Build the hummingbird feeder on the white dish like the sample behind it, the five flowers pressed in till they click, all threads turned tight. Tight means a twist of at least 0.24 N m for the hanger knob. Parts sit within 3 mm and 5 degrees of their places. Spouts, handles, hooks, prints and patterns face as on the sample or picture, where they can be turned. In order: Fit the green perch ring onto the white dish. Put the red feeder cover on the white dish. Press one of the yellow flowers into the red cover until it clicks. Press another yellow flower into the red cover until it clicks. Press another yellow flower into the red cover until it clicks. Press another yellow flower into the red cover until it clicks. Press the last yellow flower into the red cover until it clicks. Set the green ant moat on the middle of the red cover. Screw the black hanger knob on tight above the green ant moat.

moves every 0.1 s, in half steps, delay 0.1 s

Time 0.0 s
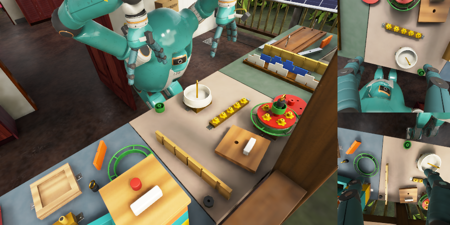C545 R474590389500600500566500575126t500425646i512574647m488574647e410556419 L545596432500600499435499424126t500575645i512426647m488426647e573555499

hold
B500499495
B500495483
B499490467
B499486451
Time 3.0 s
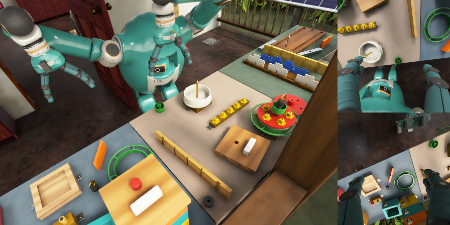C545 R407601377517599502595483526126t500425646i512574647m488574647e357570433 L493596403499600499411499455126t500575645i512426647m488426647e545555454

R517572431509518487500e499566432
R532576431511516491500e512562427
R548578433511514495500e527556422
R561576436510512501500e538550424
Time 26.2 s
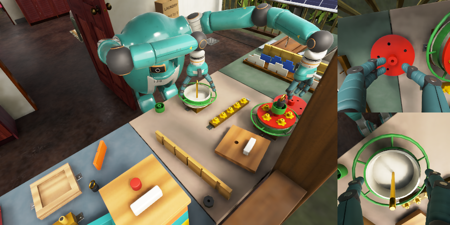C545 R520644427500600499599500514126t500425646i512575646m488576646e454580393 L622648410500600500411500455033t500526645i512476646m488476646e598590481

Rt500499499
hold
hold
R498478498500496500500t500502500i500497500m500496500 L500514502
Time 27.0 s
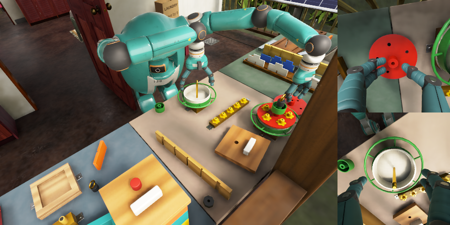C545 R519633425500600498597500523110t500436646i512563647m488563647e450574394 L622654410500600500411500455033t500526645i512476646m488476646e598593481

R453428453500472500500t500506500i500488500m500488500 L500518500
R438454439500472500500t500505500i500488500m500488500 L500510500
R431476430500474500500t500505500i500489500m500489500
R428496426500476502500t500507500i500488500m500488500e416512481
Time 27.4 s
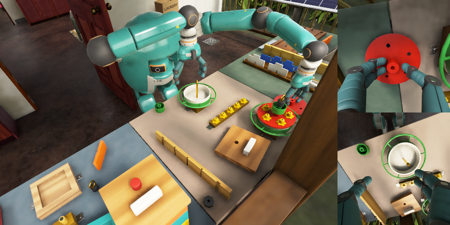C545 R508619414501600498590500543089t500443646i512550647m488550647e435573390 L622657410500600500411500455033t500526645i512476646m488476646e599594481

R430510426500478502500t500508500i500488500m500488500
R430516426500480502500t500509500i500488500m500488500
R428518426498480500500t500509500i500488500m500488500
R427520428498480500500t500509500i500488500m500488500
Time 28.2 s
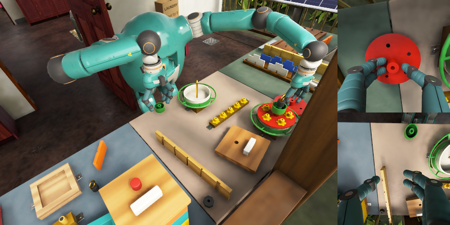C545 R477626382500600498573501568047t500464646i512528647m488528647e401582389 L622658410500600500411500455033t500526645i512476646m488476646e599594481

R428518426498480500500t500503499i500495499m500495499
R429520428500480500500t500504500i500499500m500499500
R429520428500480502500t500503499i500498499m500497499
R430518426498480502500t500507498i500496499m500496499
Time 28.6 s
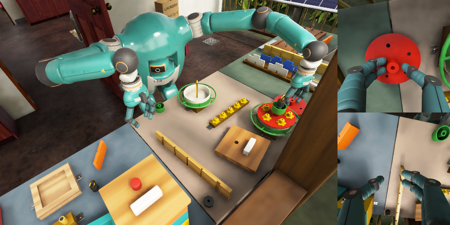C545 R461630366501600499562501578036t500471646i512524646m488524646e390586391 L622657410500600500411500455033t500526645i512476646m488476646e599594481

R430518426498480500500t500502500i500501500m500501500e466506514
R428518426498480500500e472502513
R426518426498480500500
R428520426500480502500
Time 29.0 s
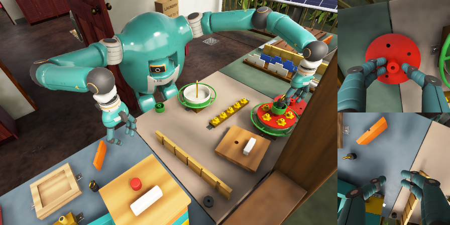C545 R445634350501600498550501587033t500474645i512524646m488524646e384588394 L622657410500600500411500455033t500526645i512476646m488476646e599594481

R428520426500480502500
R432520426498480500500
R430520426498480500500
R433526432498480502500
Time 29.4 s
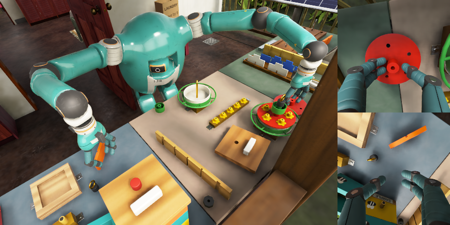C545 R430638334501600498537501593034t500474645i512525646m488525646e384591393 L622657410500600500411500455033t500526645i512476646m488476646e599594481

R442534439498480502500
R466544464498484500500
R487546487498492500500e498512498
R496530498e496502502
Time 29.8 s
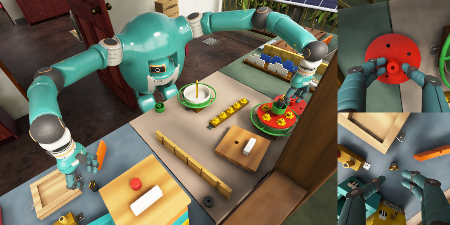C545 R420646323501600498525502597034t500474646i512525646m488525646e386595391 L622657410500600500411500455033t500526645i512476646m488476646e599594481

hold
hold
R502498500500498500500
hold
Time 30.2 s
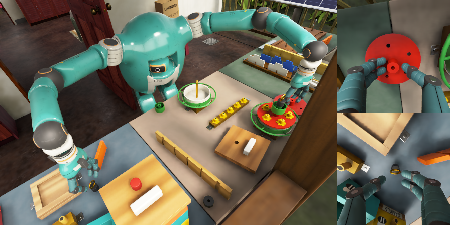C545 R419649323501600497525502597034t500474646i512525646m488525646e386595391 L622657410500600500411500455033t500526645i512476646m488476646e599594481

R500500500500500500500
Lt500496500i500504500m500504500
Lt500495500i500505500m500505500
hold
Lt500495500i500505500m500505500
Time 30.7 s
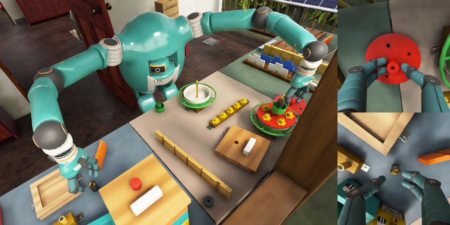C545 R419649323501600497524502597034t500474646i512525646m488525646e386595391 L622657410500600500411500455026t500522645i512479646m488479646e599594481

Lt500495500i500505500m500505500
Lt500495500i500505500m500505500
Lt500495500i500505500m500505500
Lt500498499i500502499m500502499
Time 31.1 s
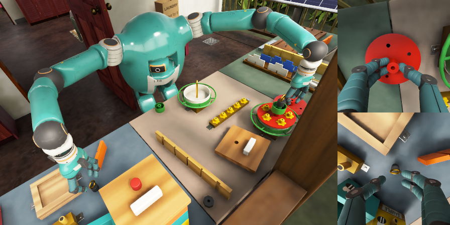C545 R419649323501600497524502597034t500474646i512525646m488525646e386595391 L622657410500600500411500455018t500518646i512483647m488483647e599594481

Lt500493497i500505498m500505498
Lt500488495i500508497m500508497
Lt500487495i500509497m500509497
Lt500487495i500510496m500510496
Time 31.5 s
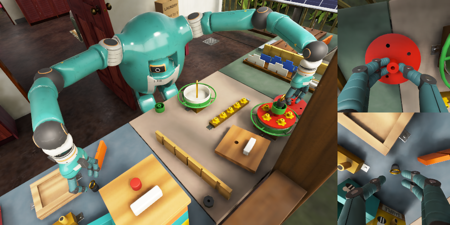C545 R419649323501600497524502597034t500474646i512525646m488525646e386595391 L622657410500600500411500455015t500516645i512484646m488484646e599594481

hold
hold
L500488500m500510497
L500474500
L500450500500496500500
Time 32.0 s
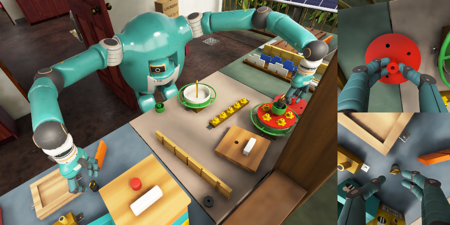C545 R419649323501600497524502597034t500474646i512525646m488525646e386595391 L622655410500600500411500455015t500516645i512484646m488484646e598593481

L498432500500494500500
L494414499500492500500
L490402501500492500500
L484396502500490500500
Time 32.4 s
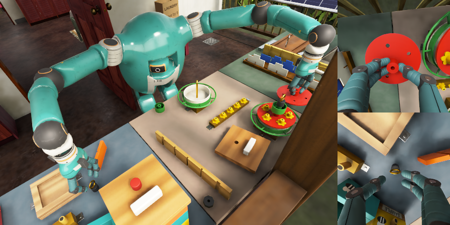C545 R419649323501600497524502597034t500474645i512525646m488525646e386595391 L621638411500600500413500450015t500516645i512484646m488484646e597586481

L477398504500490500500
L468400503500490500500
L459404506500488500500e482452500
L447414508502486498500
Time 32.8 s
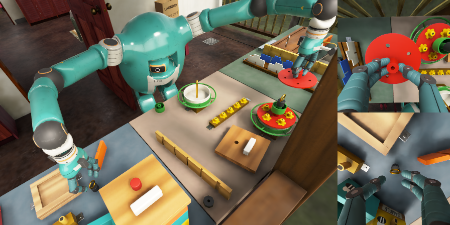C545 R419649323501600497524502597034t500474646i512525646m488525646e386595391 L614616411500600499418499443015t500516645i512484646m488484646e593577481

L437422509502486500500
L422436512500486500500
L412448513500486500500
L406466516500486500500
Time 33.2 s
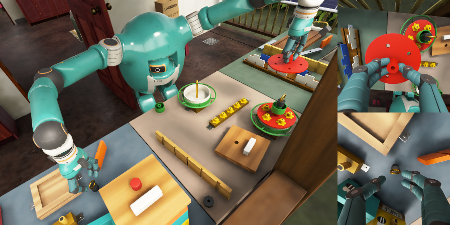C545 R419649323501600497524502597034t500474645i512525646m488525646e386595391 L598602414500600500424500435015t500516645i512484646m488484646e591569484

L402480515502486500500
L400496515502488500500e495484511
L398506515500490502500e495484508
L398516515500490502500e496490504
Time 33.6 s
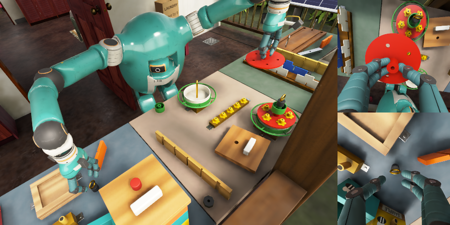C545 R419649323501600498524502597034t500474646i512525646m488525646e386595391 L576600417501600500430501428015t500516645i512484646m488484646e590566486

L398520515500490502500e492490497
L400524515500490502500
L400522515500490500500
L402520515500490500500
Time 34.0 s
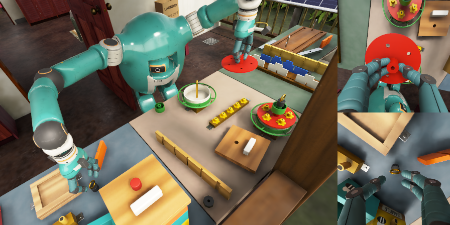C545 R419649323501600497524502597034t500474646i512525646m488525646e386595391 L554605420501600500436500423015t500516645i512484646m488484646e588564484

L400522515500490502500
L400524515500490502500
L402524514500492502500e467482468
L404524514500492502500e463480468
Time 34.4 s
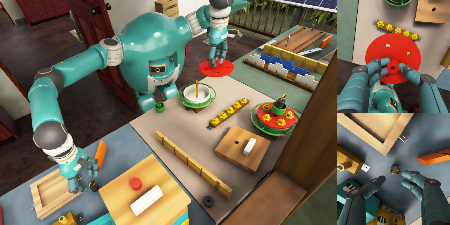C545 R419648323501600497524502597034t500474645i512525646m488525646e386595391 L533610423500600500441500419015t500516645i512484646m488484646e582561478

L414528513500492500500
L443538510502492500500
L471542505
L492528501500498502500
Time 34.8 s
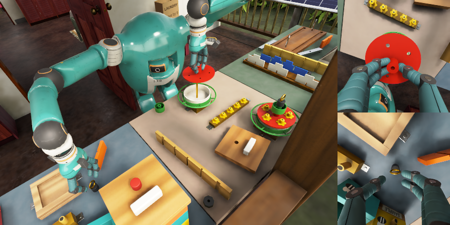C545 R419649323501600497524502597034t500474646i512525646m488525646e386595391 L519618425500600500446501416015t500516645i512484646m488484646e577560472

hold
hold
hold
hold
L500512502502502502500
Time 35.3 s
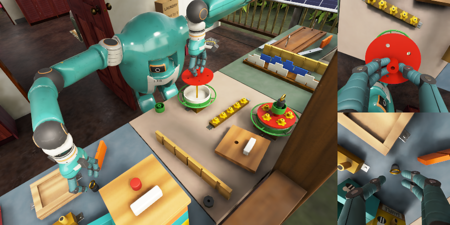C545 R419649323501600497524502597034t500474646i512525646m488525646e386595391 L519619425500600500446500416015t500516645i512484646m488484646e578560472

L500522504504504502500
L500524504
L500522502
L500522500
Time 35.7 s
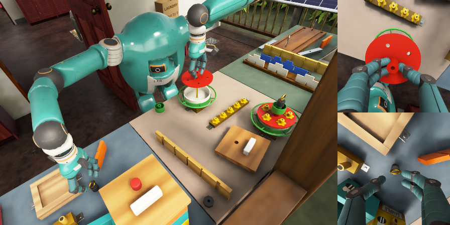C545 R419649323501600497524502597034t500474645i512525646m488525646e386595391 L519623426499600502444501417015t500516645i512484646m488484646e579563471

L500520500
L500512500
hold
L500500500
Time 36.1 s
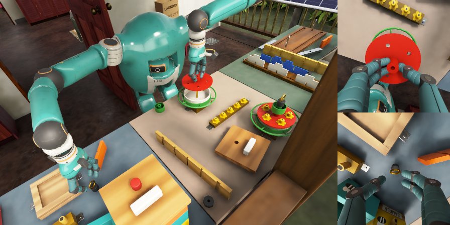C545 R419649323501600497524502597034t500474646i512525646m488525646e386595391 L519626426499600502444501417015t500516645i512484646m488484646e579564470

hold
L500502500
L500516500
L500532500e501508494
L500542500e501510492
L500544500i500509497m500511496e503516490
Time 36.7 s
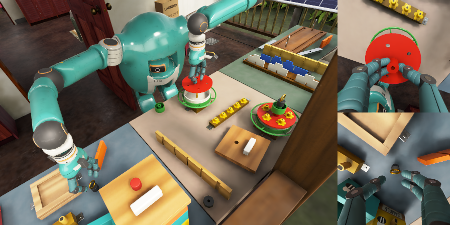C545 R419649323501600497524502597034t500474645i512525646m488525646e386594391 L519631426499600502444501417015t500516645i512484646m488484646e579565469

L500544500e503518490
L500540500e501516490
L500528500
L500518500
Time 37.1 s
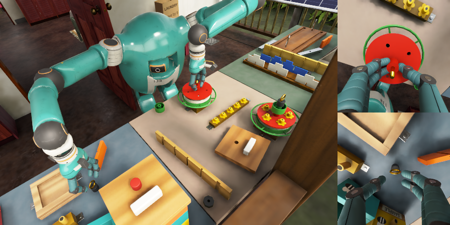C545 R419649323501600497524502597034t500474646i512525646m488525646e386595391 L519640426499600502444501417015t500516645i512484646m488484646e580569467

L500510500
hold
L500502500
hold
Lt500491497i500507498m500508497
Lt500497499i500502499m500503499
Lt500501500i500499500m500499500
Lt500502500i500498500m500498500
Lt500503500i500497500m500497500
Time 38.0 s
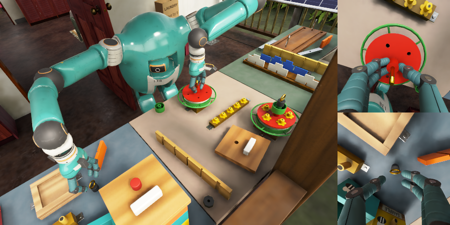C545 R419649323501600497524502597034t500474646i512525646m488525646e386595391 L519642426499600502444501417018t500518645i512482646m488483647e580569467

Lt500504500i500496500m500496500
Lt500507500i500492500m500492500
Li500494500m500494500
hold
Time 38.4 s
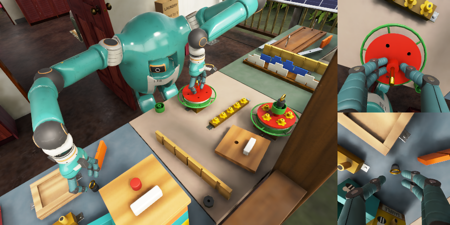C545 R419649323501600497524502597034t500474645i512525646m488525646e386595391 L519642426499600502444501417031t500524645i512476646m488476647e580570467

Lt500502500i500499500
L500498500
L500492500
L500484500
L500474500
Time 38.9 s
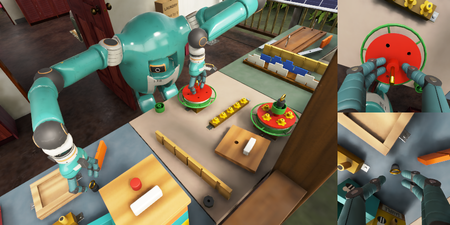C545 R419649323501600497524502597034t500474645i512525646m488525646e386595391 L519641426499600502444501417034t500526645i512475646m488475647e580569467

L500466500500502500500
L500458498500504500500
L503452494500506500500
L510442481500510500500
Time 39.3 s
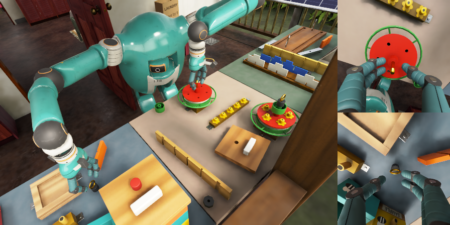C545 R419649323501600497524502597034t500474646i512525646m488525646e386595391 L519633425499600501443501418034t500526645i512475646m488475647e579566469

L518440464500516500500e490484503
L526472443500518500500
L534514427498516498500
L536544423498514498500
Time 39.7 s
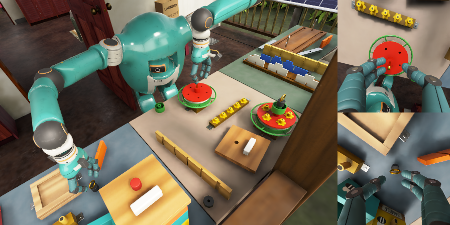C545 R419649323501600497524502597034t500474646i512525646m488525646e386595391 L524625416499600501434500425034t500526645i512475646m488475647e578567467

L534554425498512500500
L534558429498512500500
L534560431498512500500e488538466
L529564439498510500500e487538468
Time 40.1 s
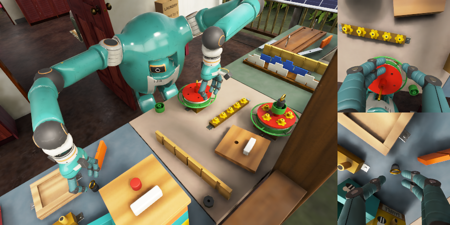C545 R419648323501600497524502597034t500474646i512525646m488525646e386595391 L532636400500600501427500432034t500526645i512475646m488475647e576576459

L524566448498510500500e489542471
L515560471e496534481
L505550490498504500500
L500526498
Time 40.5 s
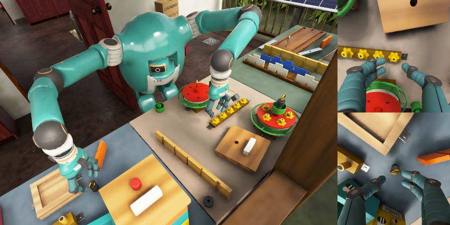C545 R419648323501600497524502597034t500474646i512525646m488525646e386594392 L536649391500600501423500436034t500526645i512475646m488475647e574583455

hold
hold
hold
hold
L498512500500504500500t500495500i500504500m500505500
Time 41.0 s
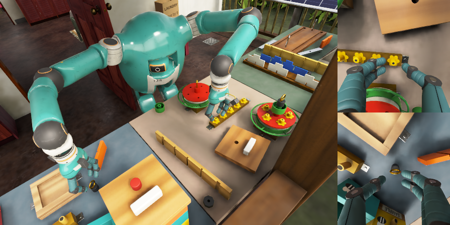C545 R419649323501600497524502597034t500474646i512525646m488525646e386594391 L536652391500600500423500437034t500526645i512475646m488475647e575584455

L496526500500508500500
L496528500t500495500i500504500m500505500
L498518500t500499500i500501500m500501500
L500508500t500495498i500504499m500504499
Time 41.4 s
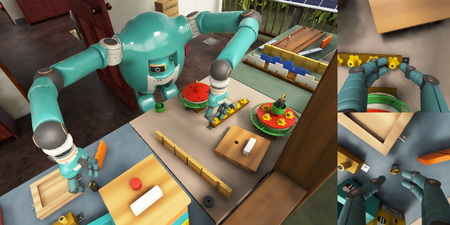C545 R419649323501600497524502597034t500474645i512525646m488525646e386594391 L535656391500600500420500439025t500521645i512479646m488480647e575586454

Lt500498500i500501500m500501500
Lt500494499i500504499m500505499
Lt500501501i500501500m500500501
Lt500498501i500503501m500503501
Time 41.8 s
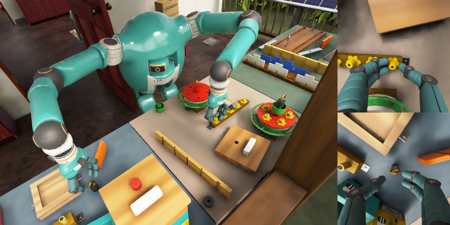C545 R419649323501600497524502597034t500474646i512525646m488525646e386594392 L535657391500600500420500439018t500517645i512482646m488482647e575586454

L500500500t500497501i500503501m500504501
Li500504501m500506500
Lt500495500i500505500m500506499
Lt500495500i500506500m500506500
Lt500495500i500506500m500506500
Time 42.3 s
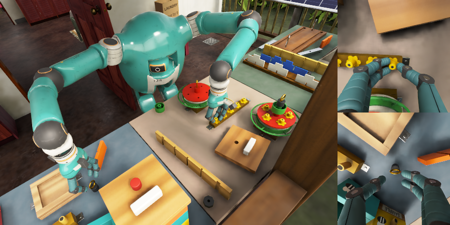C545 R419649323501600497524502597034t500474646i512525646m488525646e386594391 L535657391500600500421500439009t500513646i512486647m488488647e575586454

Lt500500499i500506500m500501500
Lt500498499i500502499m500503499
Lt500494498i500503498m500505498
Lt500490496i500504497m500507497
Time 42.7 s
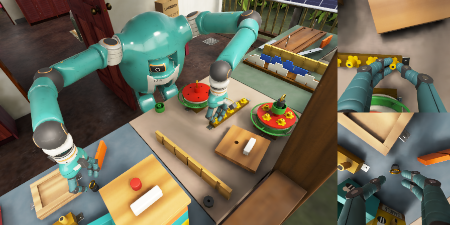C545 R419649323501600497524502597034t500474646i512525646m488525646e386594392 L535657391500600500421500439006t500513646i512490647m488490647e575586454

Lt500492497i500504498m500505498
hold
Lt500494498m500505498
hold
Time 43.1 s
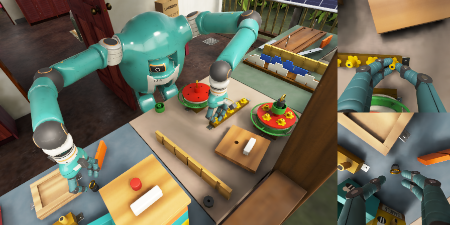C545 R419649323501600497524502597034t500474646i512525646m488525646e386594392 L535657391500600500421500439004t500511645i512489646m488490647e575586454

hold
L500490500
L500478500
L500458500
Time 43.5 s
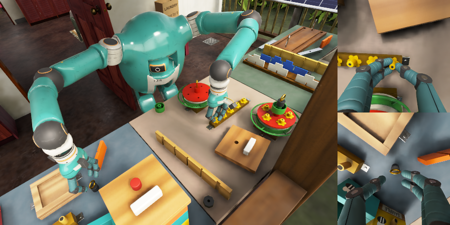C545 R419649323501600497524502597034t500474645i512525646m488525646e386594391 L535655391500600500421500439004t500511645i512489646m488490647e575585454

L498442504
L492424517
L482410532
L473412549e503444530
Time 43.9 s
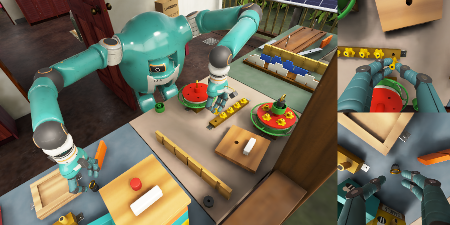C545 R419649323501600497524502597034t500474645i512525646m488525646e386594391 L534639394500600499421500439003t500510645i512489646m488490647e575578457

L465426567
L459442580
L455450586t500494497i500505498m500506497
L452458589t500493497m500507497
